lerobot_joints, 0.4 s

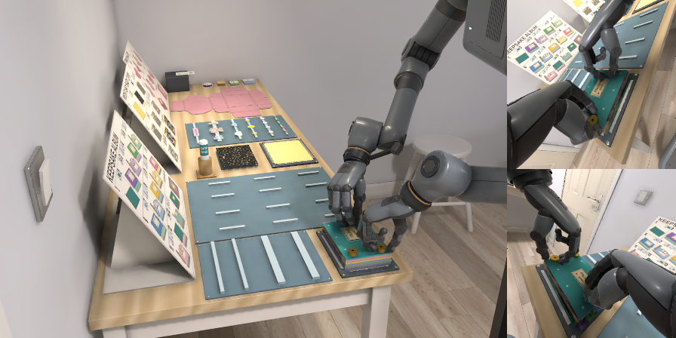R joints 13 42 -71 105 17 -19 33, 369 18 52, -9 33 -94, 67 72 19, 10, tips 16 34 123, 25 60 124, 6 60 125, -13 40 67. L joints -15 47 -57 117 -21 -44 59, 319 119 49, -1 -1 -100, -94 33 0, 20, tips 17 -26 123, 25 -64 124, 6 -61 124, -13 -40 66. Torso joints 831. Base. Camera 515 1028 649, 7 -90 -42, -100 -6 -3
{"right_j1.pos": 13.0, "right_j2.pos": 42.2, "right_j3.pos": -71.0, "right_j4.pos": 104.6, "right_j5.pos": 16.9, "right_j6.pos": -19.1, "right_j7.pos": 33.3, "right_grip.pos": 10, "right_thumb_x.pos": 16.5, "right_thumb_y.pos": 33.9, "right_thumb_z.pos": 123.1, "right_index_x.pos": 24.7, "right_index_y.pos": 60.0, "right_index_z.pos": 124.4, "right_middle_x.pos": 5.6, "right_middle_y.pos": 60.4, "right_middle_z.pos": 124.9, "right_ring_x.pos": -13.1, "right_ring_y.pos": 40.3, "right_ring_z.pos": 66.5, "left_j1.pos": -14.6, "left_j2.pos": 47.1, "left_j3.pos": -56.6, "left_j4.pos": 117.1, "left_j5.pos": -20.7, "left_j6.pos": -44.0, "left_j7.pos": 58.7, "left_grip.pos": 21, "left_thumb_x.pos": 17.3, "left_thumb_y.pos": -25.8, "left_thumb_z.pos": 123.2, "left_index_x.pos": 25.0, "left_index_y.pos": -63.6, "left_index_z.pos": 124.1, "left_middle_x.pos": 5.6, "left_middle_y.pos": -60.9, "left_middle_z.pos": 124.5, "left_ring_x.pos": -13.1, "left_ring_y.pos": -40.3, "left_ring_z.pos": 65.8, "t1.pos": 830.9, "forward.pos": 0.0, "left.pos": 0.0, "turn_left.pos": 0.0}

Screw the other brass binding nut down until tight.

{"right_j1.pos": 13.1, "right_j2.pos": 42.1, "right_j3.pos": -71.0, "right_j4.pos": 104.2, "right_j5.pos": 17.1, "right_j6.pos": -18.9, "right_j7.pos": 33.2, "right_grip.pos": 12, "right_thumb_x.pos": 15.9, "right_thumb_y.pos": 32.1, "right_thumb_z.pos": 124.3, "right_index_x.pos": 24.6, "right_index_y.pos": 60.2, "right_index_z.pos": 124.5, "right_middle_x.pos": 5.6, "right_middle_y.pos": 60.3, "right_middle_z.pos": 124.9, "right_ring_x.pos": -13.3, "right_ring_y.pos": 40.1, "right_ring_z.pos": 65.8, "left_j1.pos": -13.5, "left_j2.pos": 48.5, "left_j3.pos": -57.4, "left_j4.pos": 117.2, "left_j5.pos": -19.4, "left_j6.pos": -42.5, "left_j7.pos": 56.7, "left_grip.pos": 0, "left_thumb_x.pos": 20.1, "left_thumb_y.pos": -59.5, "left_thumb_z.pos": 110.1, "left_index_x.pos": 24.0, "left_index_y.pos": -48.1, "left_index_z.pos": 119.0, "left_middle_x.pos": 5.6, "left_middle_y.pos": -46.3, "left_middle_z.pos": 117.2, "left_ring_x.pos": -13.1, "left_ring_y.pos": -40.4, "left_ring_z.pos": 63.8, "t1.pos": 830.7, "forward.pos": -0.1, "left.pos": 0.1, "turn_left.pos": 0.0}
